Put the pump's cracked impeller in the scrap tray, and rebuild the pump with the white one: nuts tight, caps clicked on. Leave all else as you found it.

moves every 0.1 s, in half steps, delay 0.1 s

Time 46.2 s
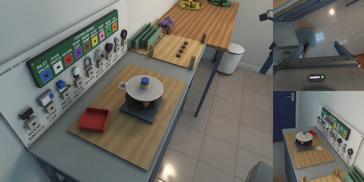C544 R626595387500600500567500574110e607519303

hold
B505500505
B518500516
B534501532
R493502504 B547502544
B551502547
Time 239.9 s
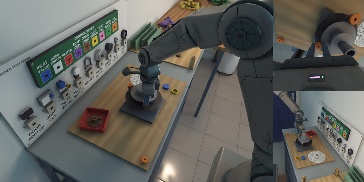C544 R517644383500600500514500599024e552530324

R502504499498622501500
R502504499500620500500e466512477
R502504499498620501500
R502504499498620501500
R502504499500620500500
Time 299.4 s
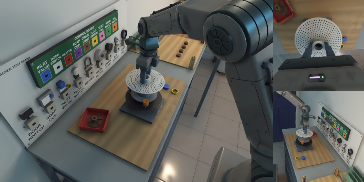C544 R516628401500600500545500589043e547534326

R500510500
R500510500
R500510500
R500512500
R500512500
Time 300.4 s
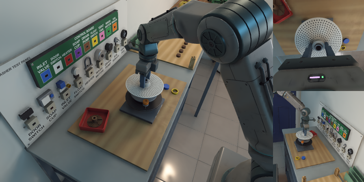C544 R516634401500600500545500589043e546536328

R500510500
R500510500
R502510499
R503510501
R501510502
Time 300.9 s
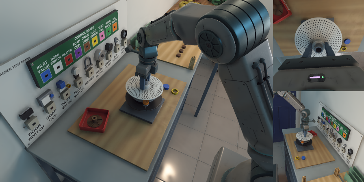C544 R516636401500600500545500589043e545536329

R500510500
hold
R500504500
hold
R500500500
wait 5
R500500500500500500516
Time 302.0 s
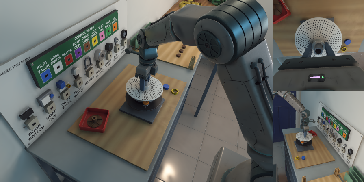C544 R516638402500600500545500589043e544537329

hold
hold
hold
hold
R500484500
R500466500
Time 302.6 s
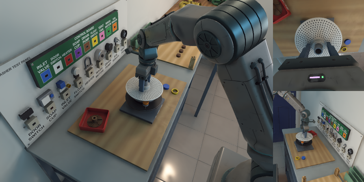C544 R516638402500600500545500589059e544537329

R502448499
R503440501
R514450507
R531470518500500500497
R555498533
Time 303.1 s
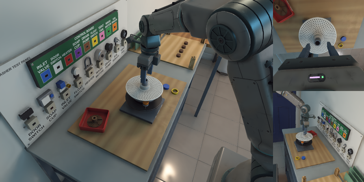C544 R518625402500600500545500589059e549533327

R574518545
R585534550
R585542550
R580552546
R575560542500500500497e503524548
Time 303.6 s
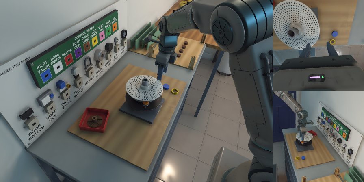C544 R538632414500600500545500589056e553534335

R568570539
R562578536
R558584534
R554584532
R542578525
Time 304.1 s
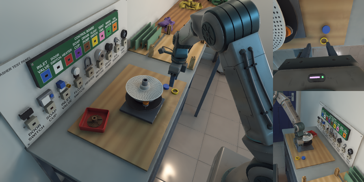C544 R555652424500600500545500589053e554542349

R527566516
R514544507
R505522504
hold
R500500500
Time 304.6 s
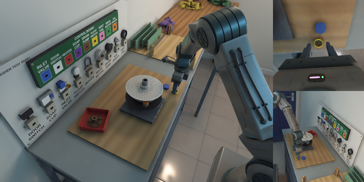C544 R561664427500600500545500589053e556550359

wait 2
R500510500
R500520500
R501526497
R501522497
R500514500
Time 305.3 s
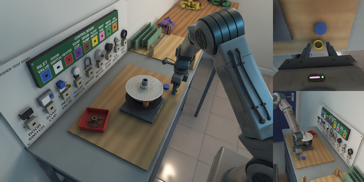C544 R561668427500600500545500589053e555551360

hold
R500500500
R499498498500500500460
R500500500500500500460
R500500500500500500463
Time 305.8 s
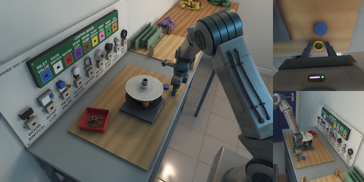C544 R561669427500600500545500589037e555552361

hold
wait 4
R500492500
R499480498e495492489
R491454494e493478474
R478430488
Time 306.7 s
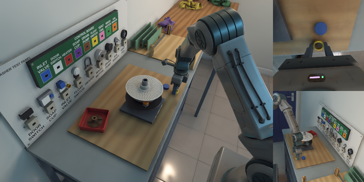C544 R561668427500600500545500589037e555551360

R463416479
R453414471
R445414467
R442414466
R436420463
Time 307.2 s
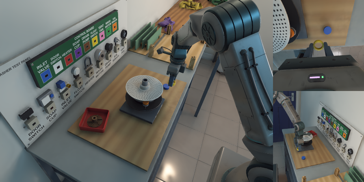C544 R551647421500600500545500589037e554541346

R429428460
R424438456
R420446454
R416454452e482490454
R416464452
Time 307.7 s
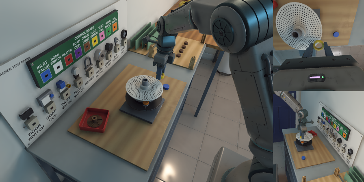C544 R532629410500600500545500589037e552533333

R433486460
R454506473
R477514486
R491514497
hold
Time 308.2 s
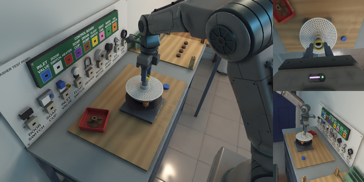C544 R517626401500600500545500589037e548533326

hold
hold
R502500499
hold
hold
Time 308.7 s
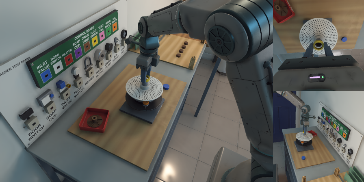C544 R517627401500600500545500589037e548534327

R500502500
R500506500
R500510500
R500512500
R500512500
R500510500
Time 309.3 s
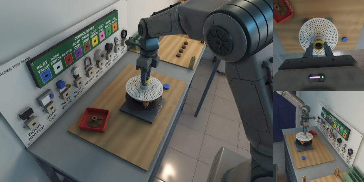C544 R517629401500600500545500589037e547534327

R500510500
R500510500
R500512500
R500512500
R502512499
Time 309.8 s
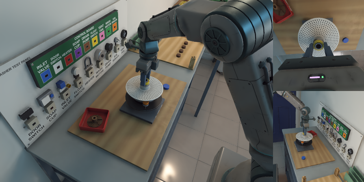C544 R516631401500600500545500589037e547535328

R501510502
R501508502
R500506500
hold
hold
R500500500
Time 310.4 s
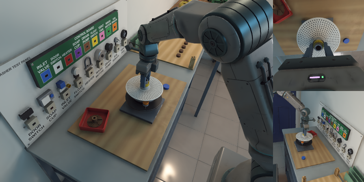C544 R517634401500600500545500589037e546535328

hold
hold
hold
R500500500500500500516
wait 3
R500496500
R500486500
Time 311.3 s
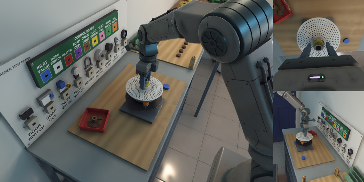C544 R517634401500600500545500589053e546535328

R502474499
R502464499
R506460506
R516468518
R533484536
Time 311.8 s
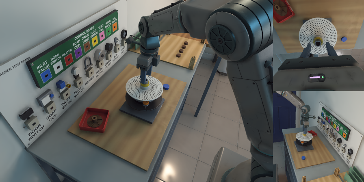C544 R517626402500600500545500589053e548533327

R551506553
R561524565
R566536569
R565544567
R560554563
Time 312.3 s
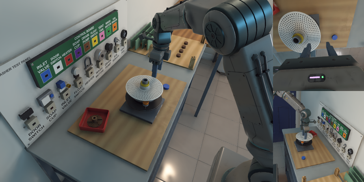C544 R532630417500600500545500589053e551537337

R554564558e497538557
R547574550e496542555
R543580544e500544555
R540586539e502548554
R535582535
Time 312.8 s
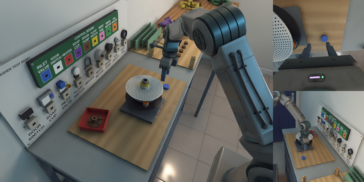C544 R545649431500600500545500589053e551547352

R524572525
R514554515
R506532506
R501514502
hold
